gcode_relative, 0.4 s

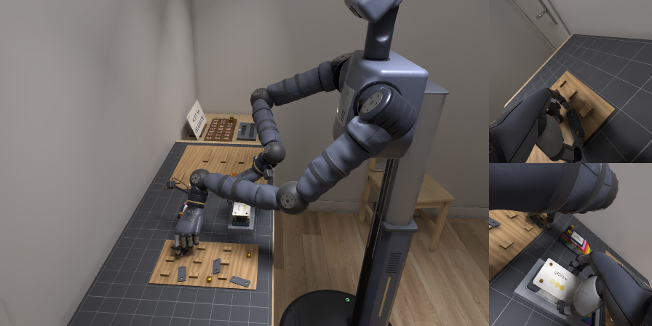R 430 19 86, 0 0 -100, 100 -4 0, 55, tips 15 12 125, 24 82 126, 6 82 125, -10 41 60, -22 41 54. L 604 178 21, 1 0 -100, -28 -96 0, 41, tips 14 -9 117, 15 -86 118, 6 -43 74, -10 -40 66, -21 -39 60. Base. Camera 390 1066 802, 3 -88 -47, -100 -3 0

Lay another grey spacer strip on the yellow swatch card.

T1 G91 G1 X0.6 Y0.5 Z-0.6 A0.0 B0.0 C0.0 S39.9
T2 G91 G1 X0.0 Y0.0 Z0.0 A0.0 B0.0 C0.0 S34.9
T2 M100 (thumb) -0.8 -5.1 -7.7
T2 M100 (index) 0.1 4.8 -7.3
